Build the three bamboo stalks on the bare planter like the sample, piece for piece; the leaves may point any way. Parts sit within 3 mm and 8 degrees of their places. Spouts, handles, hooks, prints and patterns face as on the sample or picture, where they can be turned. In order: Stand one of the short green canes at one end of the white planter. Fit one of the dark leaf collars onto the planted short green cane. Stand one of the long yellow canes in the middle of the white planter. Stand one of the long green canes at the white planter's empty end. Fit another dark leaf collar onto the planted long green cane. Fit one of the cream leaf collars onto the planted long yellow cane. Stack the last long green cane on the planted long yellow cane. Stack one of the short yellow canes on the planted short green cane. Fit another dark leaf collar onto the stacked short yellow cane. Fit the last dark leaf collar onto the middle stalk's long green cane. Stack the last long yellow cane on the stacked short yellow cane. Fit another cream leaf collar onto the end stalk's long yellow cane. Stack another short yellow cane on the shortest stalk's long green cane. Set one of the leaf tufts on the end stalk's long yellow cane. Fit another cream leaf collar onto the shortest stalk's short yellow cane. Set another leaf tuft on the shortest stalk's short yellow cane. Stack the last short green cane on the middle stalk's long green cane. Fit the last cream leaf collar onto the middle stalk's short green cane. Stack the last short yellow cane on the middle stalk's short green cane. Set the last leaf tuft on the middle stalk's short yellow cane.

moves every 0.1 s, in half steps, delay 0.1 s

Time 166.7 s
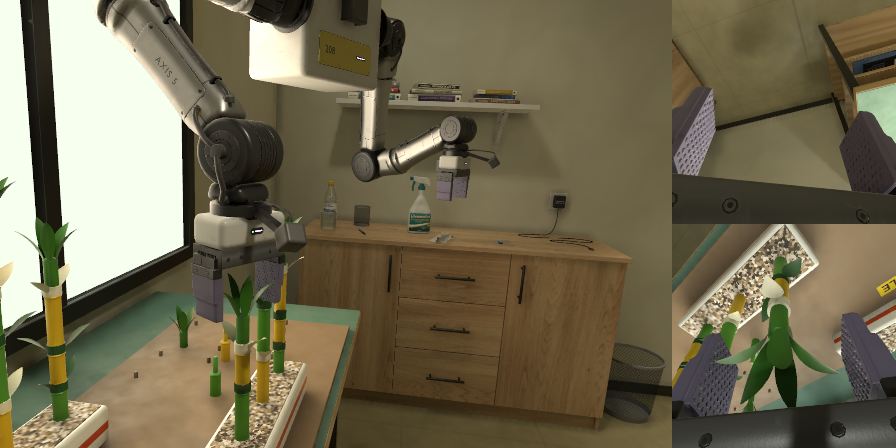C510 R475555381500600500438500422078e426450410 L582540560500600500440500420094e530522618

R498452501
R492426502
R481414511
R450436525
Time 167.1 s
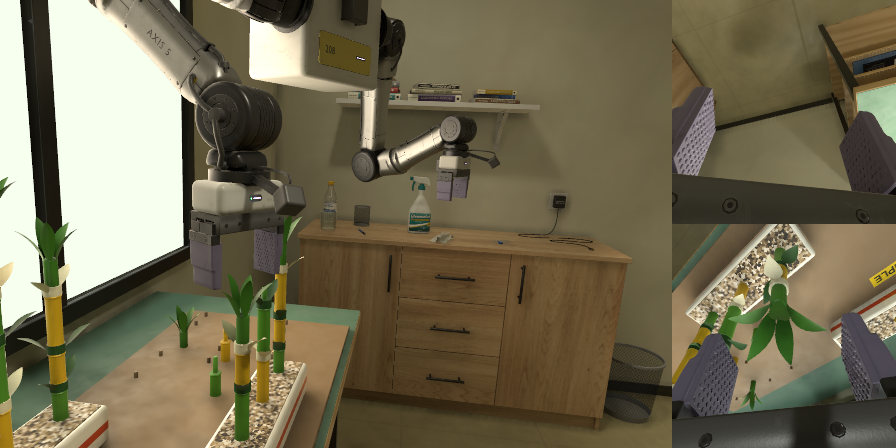C510 R473541382500600500438499422078e418442412 L582540560500600500440500420094e530522618

R423470538502500499460
R409502550503500501460
R413520554500500500460
R427532567500500500500
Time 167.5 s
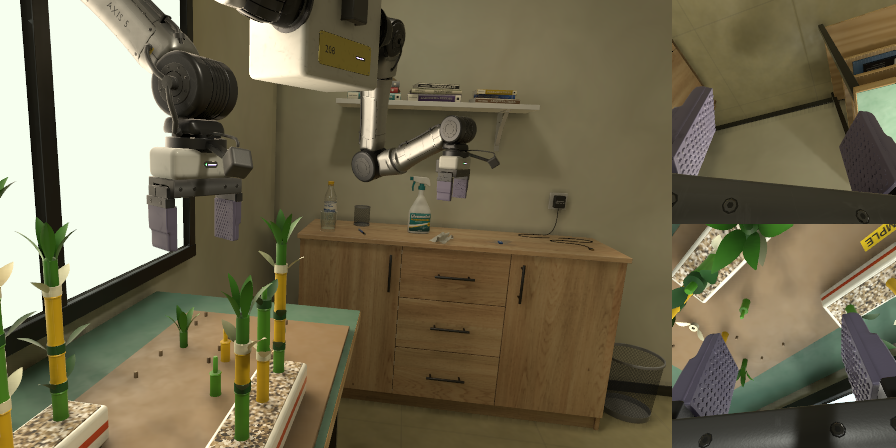C510 R457538390500600500438500422078e407436418 L582540560500600500440500420094e530522618

R446536582500500500460
R474536594500500500466
R496536598
R514544593
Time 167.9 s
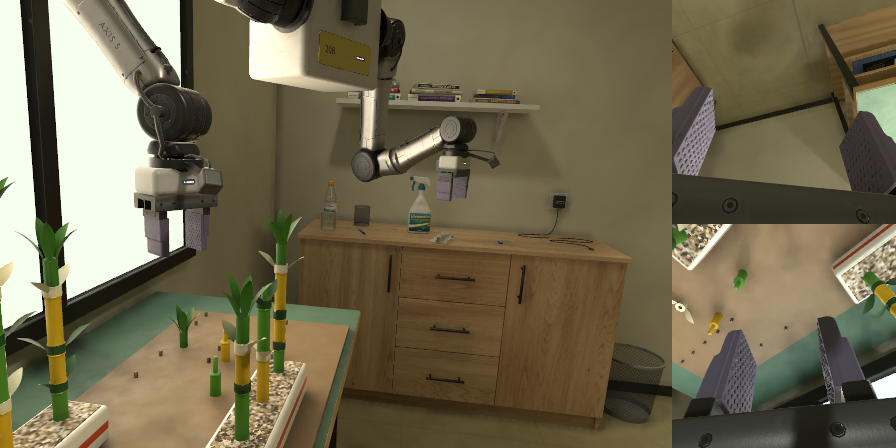C510 R448547410500600500438500422039e402434421 L582540560500600500440500420094e530522618

R523556583
R522568565
R515578549
R508582532e557564476
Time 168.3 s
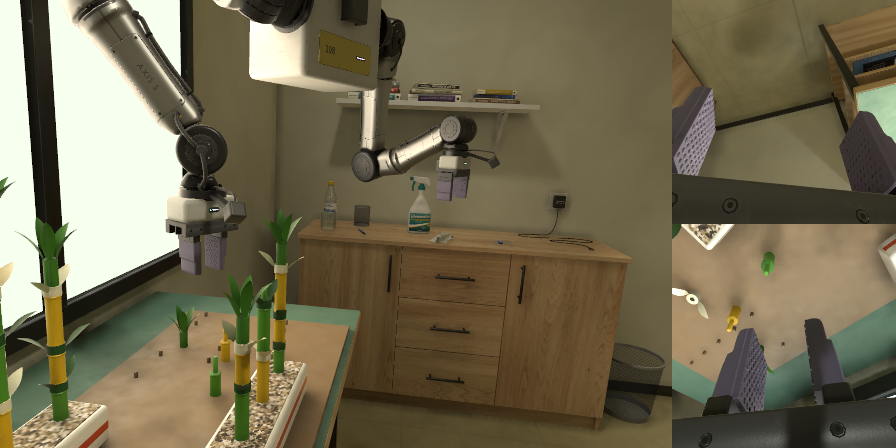C510 R452561425500600500438500422032e411444416 L582540560500600500440500420094e530522618

R506584524e559562479
R508580514
R502580512
R501574506
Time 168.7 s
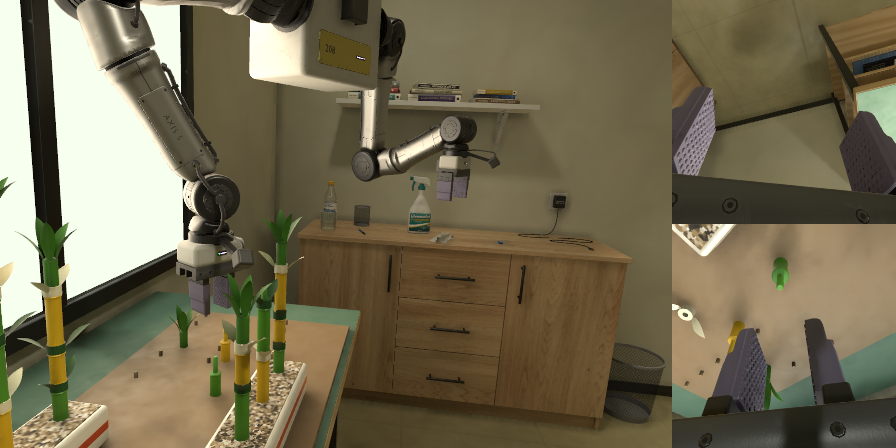C510 R454579429500600500438500422032e423458413 L582540560500600500440500420094e530521618

R502566504
R501556502
R498546501
R499526498
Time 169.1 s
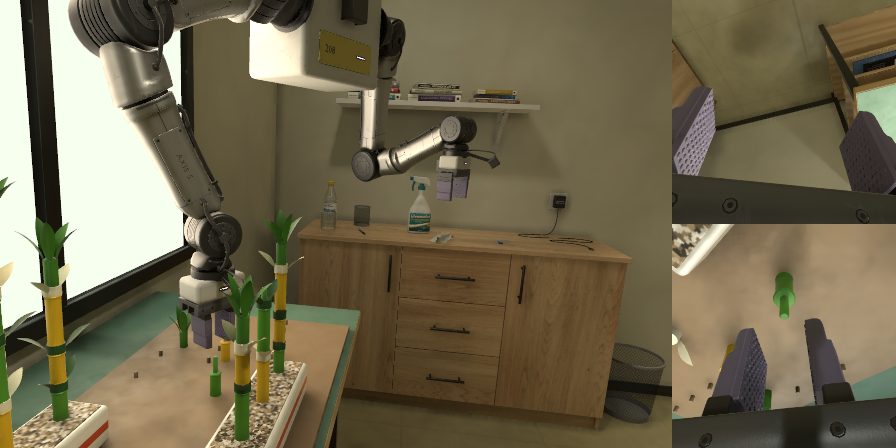C510 R454591430500600500438500422032e429469415 L582540560500600500440500420094e530521618

hold
hold
hold
R503520496
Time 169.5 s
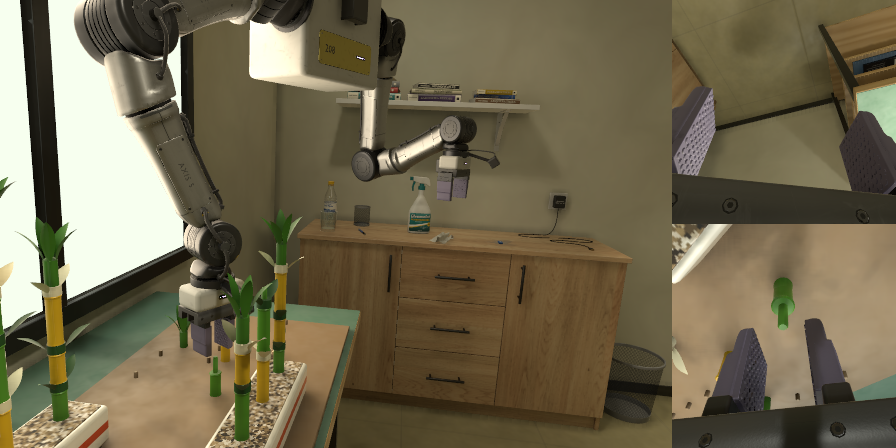C510 R454592429500600500438500422032e429469415 L582540560500600500440500420094e530521618

R506540494
R507556496e537544509
R504560495500500500468
R503552496
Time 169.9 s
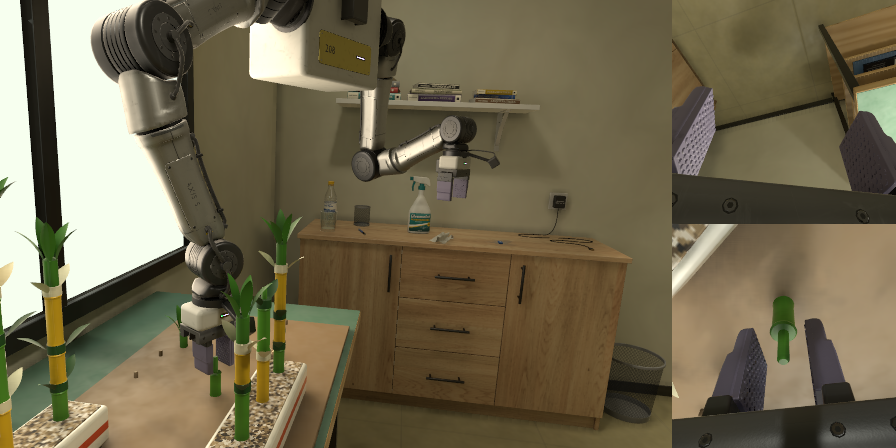C510 R455603428500600500438500422032e436478417 L582540560500600500440500420094e530522618

R500534500
R500516500
hold
hold
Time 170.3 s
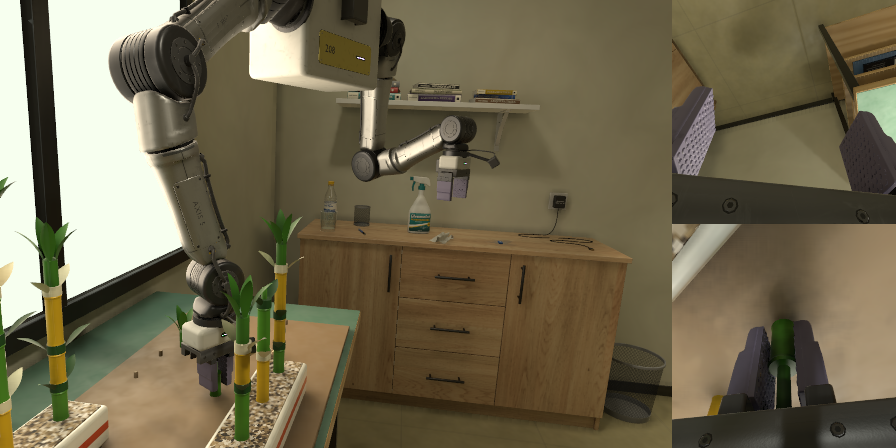C510 R455608428500600500438500422017e438482419 L582540560500600500440500420094e530522618

hold
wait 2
R500480500
R499456498
R497428490500498500500
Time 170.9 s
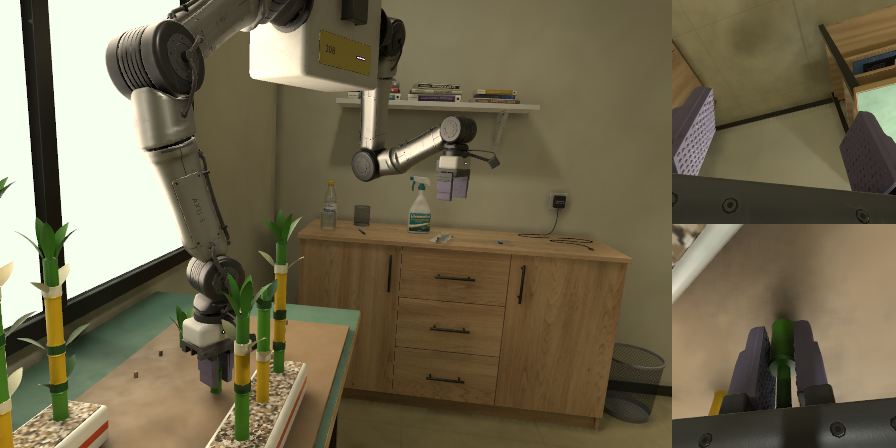C510 R455603428500600500438500422017e436478417 L582540560500600500440500420094e530522618

R497408486502496499500
R495402473502492499500
R494406460500488500500
R491414446500486500500
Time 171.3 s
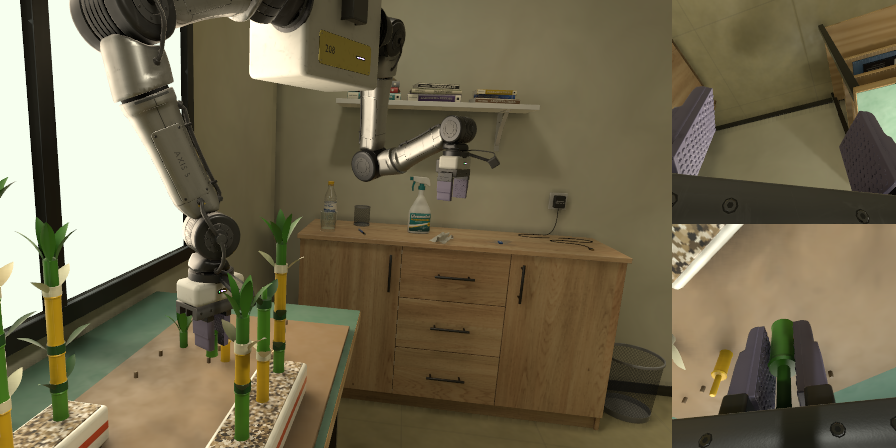C510 R454586424500600500441500419017e429465413 L582540560500600500440500420094e530522618

R489422433500482500500e453432501
R494426426500478500500e454442507
R506426428500476500500
R528424439500474500500
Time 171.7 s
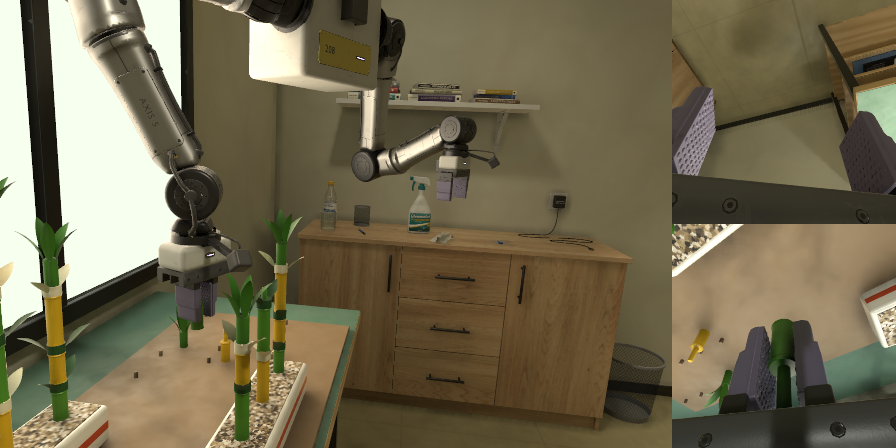C510 R453569410500600500453500412017e419450413 L581540560500600500440500420094e530522618

R547424456500472500500
R564428479500472500500
R575434496500474500500
R582442503500476500500
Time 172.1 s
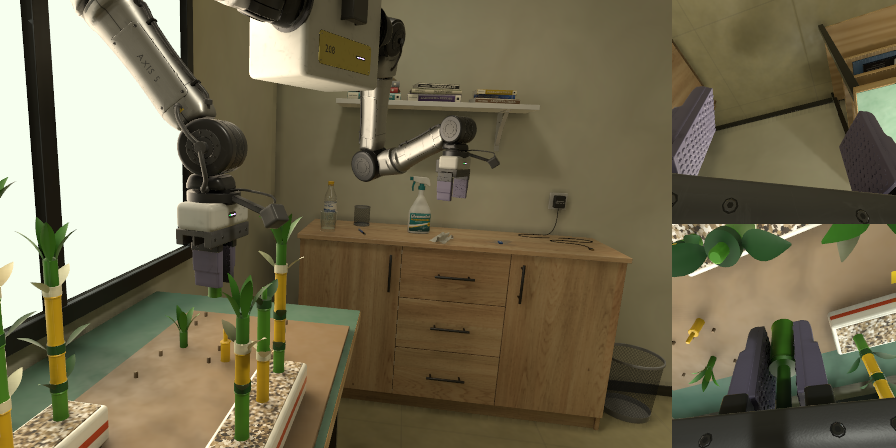C510 R464553402500600500471500404017e415442414 L582540560500600500440500420094e530522618

R578452505500478500500
R556482506500486500500
R532508505500492500500
R511514503
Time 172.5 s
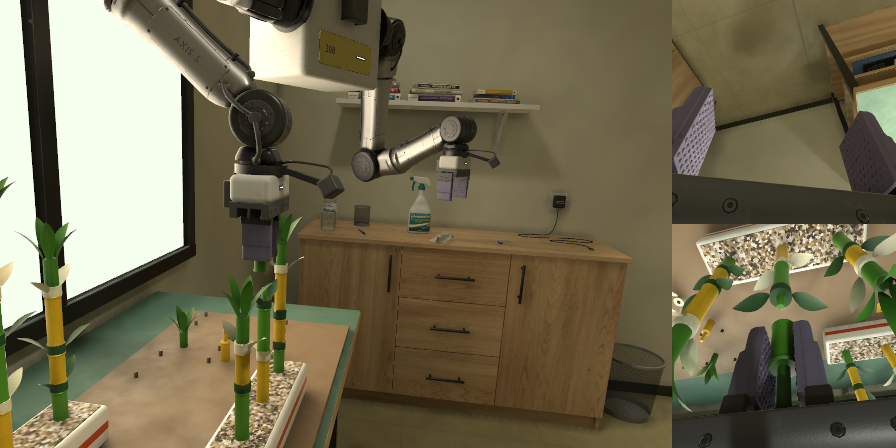C510 R478546403500600500484500401017e419442412 L582540560500600500440500420094e530522618

R503506501
hold
hold
hold
hold
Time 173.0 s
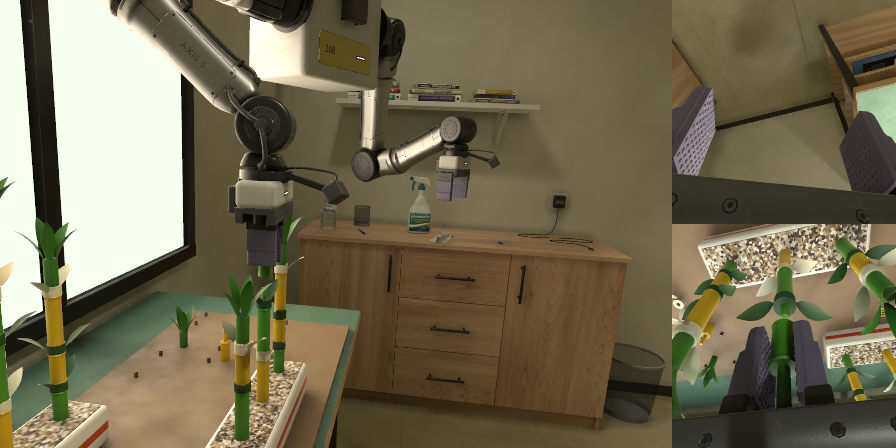C510 R479547403500600500485500401017e421444411 L582540560500600500440500420094e530522618

hold
R499514498499500498500
R499524498
R500526500
R500520500
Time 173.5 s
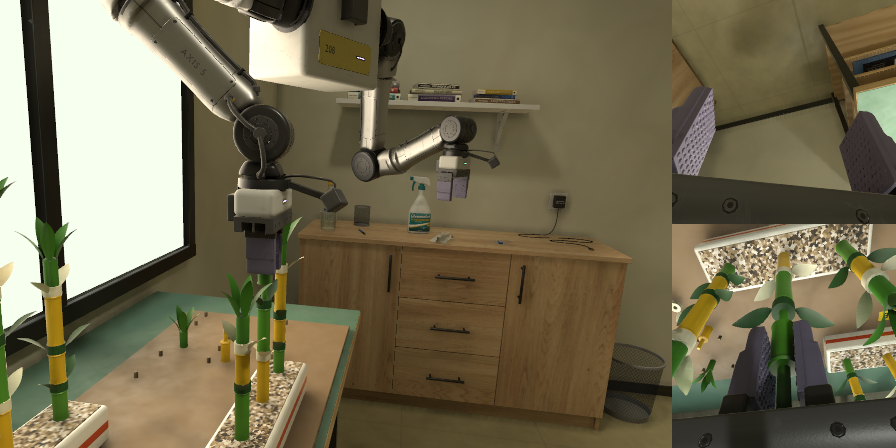C510 R479551403501600500485500401017e422445410 L582540560500600500440500420094e530522618

R498520501
R498522501
R499524503
R497524504
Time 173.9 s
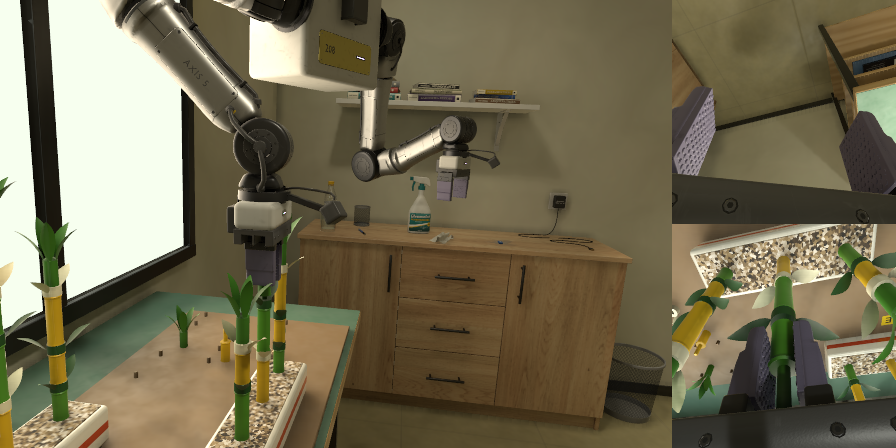C510 R478554403501600499485500401017e424447410 L582540560500600500440500420094e530522618

hold
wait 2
R499506503
R501502502500500500511
hold
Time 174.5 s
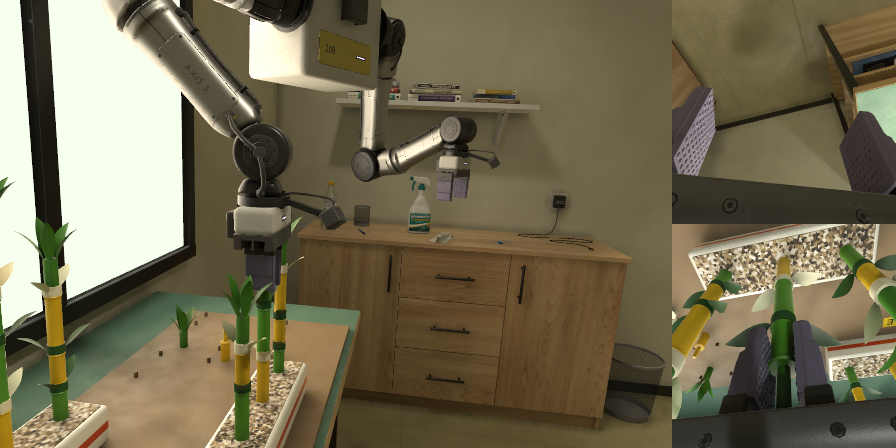C510 R478556403501600499485500401017e425447410 L582540560500600500440500420094e530522618

hold
hold
hold
hold
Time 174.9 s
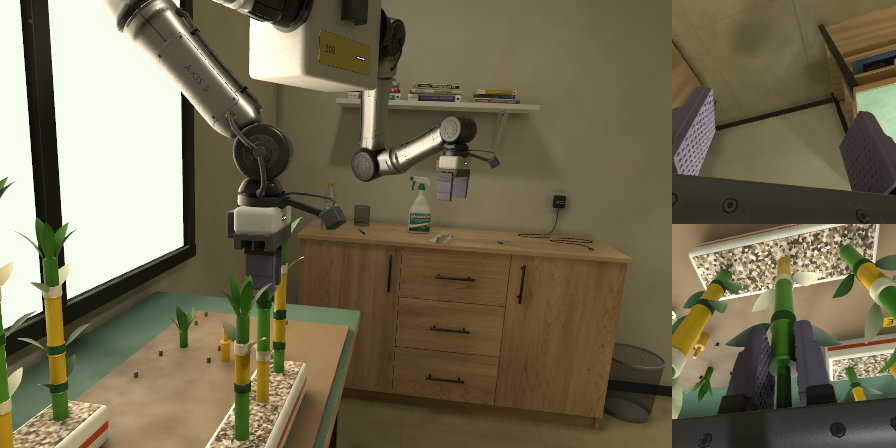C510 R478556403501600499485500401027e425448410 L582540560500600500440500420094e530522618

hold
hold
R502478499
R502452499
R500424500
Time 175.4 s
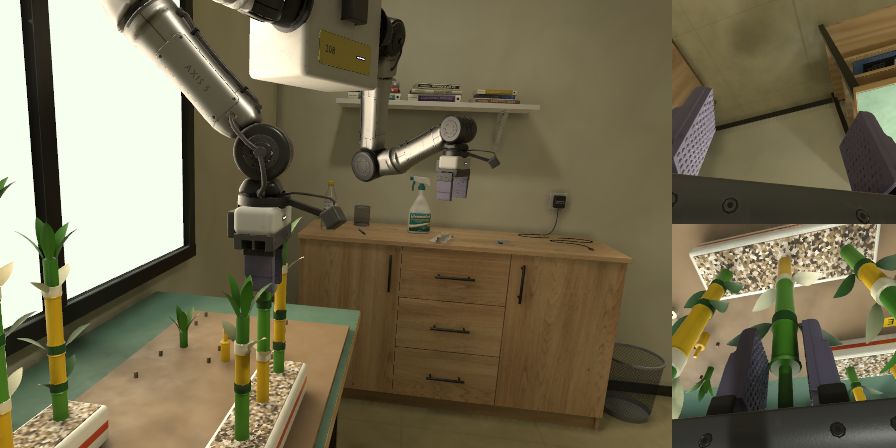C510 R479554403501600500485500401028e424447410 L582540560500600500440500420094e530522618

R504406507
R515400515
R529404525501500502504
R548424542
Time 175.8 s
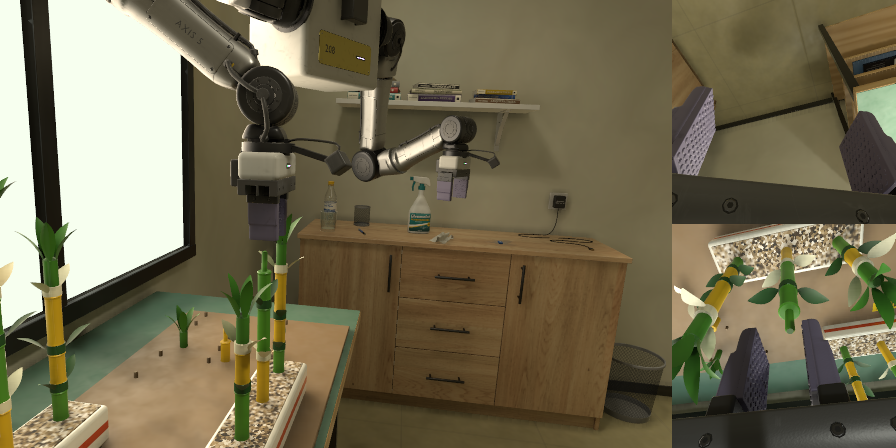C510 R481533405501600499485499401028e414439414 L582540560500600500440500420094e530522618

R565450556
R575486566e561512469
R578514569e583522464
R577532570e595526465
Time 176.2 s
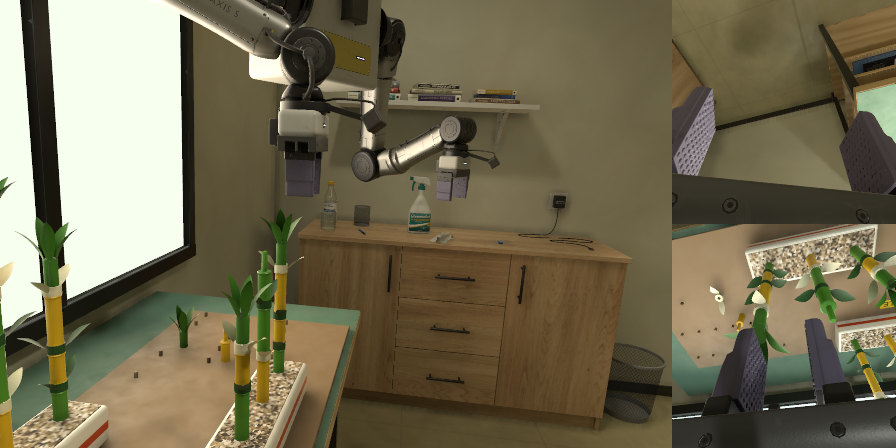C510 R494525417501600499485500401032e425441409 L582540560500600500440500420094e530522618

R568542575e597536472
R552548579
R532554583
R499558582
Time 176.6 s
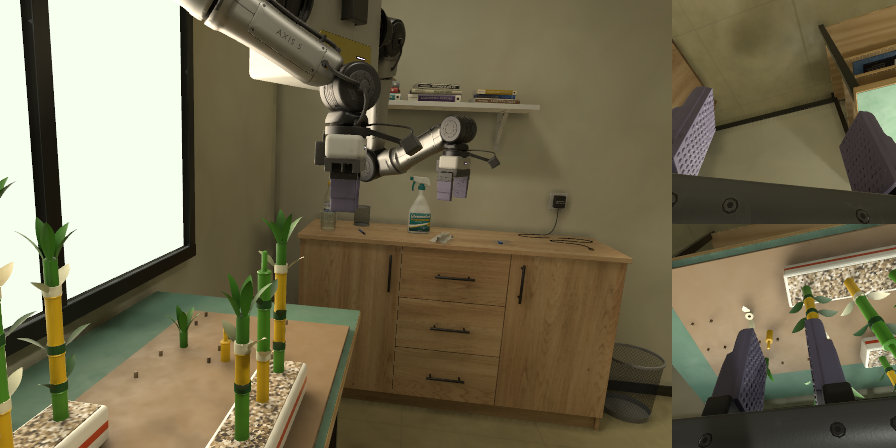C510 R507534434500600499485500401032e443450405 L582540560500600500440500420094e530522618

R470558578
R439552567
R424546557
R416546550e466522514
